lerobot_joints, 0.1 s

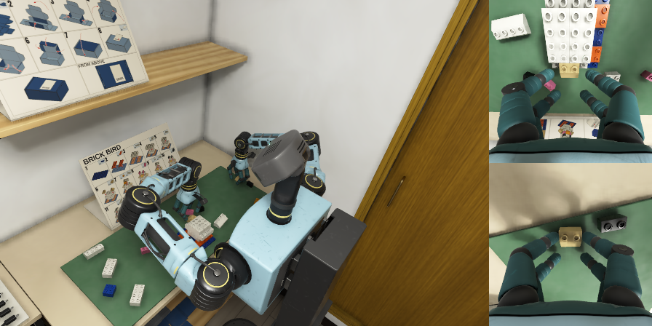R joints 100 67 -120 83 -84 70 26, 489 -435 30, 0 0 -100, -98 21 0, 31, tips 19 -24 131, 19 24 131, -19 24 131, -19 -24 131. L joints 102 4 -108 83 104 -73 -15, 445 -60 100, 1 -3 -100, 1 100 -3, 44, tips 18 29 131, 19 -31 131, -19 -23 130, -19 23 131. Torso joints 658. Base. Camera -180 582 1027, 43 -68 -59, -78 -61 14
{"right_j1.pos": 99.5, "right_j2.pos": 66.6, "right_j3.pos": -119.6, "right_j4.pos": 83.2, "right_j5.pos": -83.6, "right_j6.pos": 69.8, "right_j7.pos": 26.5, "right_grip.pos": 28, "right_thumb_x.pos": 18.5, "right_thumb_y.pos": -23.5, "right_thumb_z.pos": 131.3, "right_index_x.pos": 18.6, "right_index_y.pos": 23.9, "right_index_z.pos": 130.9, "right_middle_x.pos": -18.6, "right_middle_y.pos": 23.7, "right_middle_z.pos": 130.9, "right_ring_x.pos": -18.6, "right_ring_y.pos": -23.6, "right_ring_z.pos": 131.0, "left_j1.pos": 101.7, "left_j2.pos": 4.0, "left_j3.pos": -107.6, "left_j4.pos": 83.4, "left_j5.pos": 104.0, "left_j6.pos": -73.0, "left_j7.pos": -14.7, "left_grip.pos": 39, "left_thumb_x.pos": 18.1, "left_thumb_y.pos": 28.8, "left_thumb_z.pos": 130.7, "left_index_x.pos": 18.6, "left_index_y.pos": -31.0, "left_index_z.pos": 130.8, "left_middle_x.pos": -18.6, "left_middle_y.pos": -23.2, "left_middle_z.pos": 130.4, "left_ring_x.pos": -18.6, "left_ring_y.pos": 23.4, "left_ring_z.pos": 130.7, "t1.pos": 658.0, "forward.pos": 0.0, "left.pos": 0.0, "turn_left.pos": 0.0}

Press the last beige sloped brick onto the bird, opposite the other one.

{"right_j1.pos": 99.4, "right_j2.pos": 66.4, "right_j3.pos": -119.6, "right_j4.pos": 83.1, "right_j5.pos": -83.6, "right_j6.pos": 69.7, "right_j7.pos": 26.6, "right_grip.pos": 20, "right_thumb_x.pos": 18.5, "right_thumb_y.pos": -18.5, "right_thumb_z.pos": 131.3, "right_index_x.pos": 18.6, "right_index_y.pos": 20.0, "right_index_z.pos": 130.9, "right_middle_x.pos": -18.6, "right_middle_y.pos": 18.7, "right_middle_z.pos": 130.9, "right_ring_x.pos": -18.6, "right_ring_y.pos": -18.6, "right_ring_z.pos": 131.0, "left_j1.pos": 103.2, "left_j2.pos": 8.9, "left_j3.pos": -107.1, "left_j4.pos": 87.1, "left_j5.pos": 104.5, "left_j6.pos": -74.1, "left_j7.pos": -20.1, "left_grip.pos": 36, "left_thumb_x.pos": 18.1, "left_thumb_y.pos": 27.8, "left_thumb_z.pos": 131.0, "left_index_x.pos": 18.6, "left_index_y.pos": -28.9, "left_index_z.pos": 130.8, "left_middle_x.pos": -18.6, "left_middle_y.pos": -27.5, "left_middle_z.pos": 131.1, "left_ring_x.pos": -18.6, "left_ring_y.pos": 28.1, "left_ring_z.pos": 131.2, "t1.pos": 657.8, "forward.pos": 0.0, "left.pos": 0.1, "turn_left.pos": 0.0}
